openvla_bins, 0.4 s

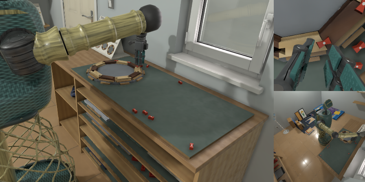R 19 -205 1551, -5 88 47, 41 -41 81, 30. Base. Camera 625, 5 -88 -46

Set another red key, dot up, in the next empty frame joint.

194 151 91 127 164 146 68 128 128 128
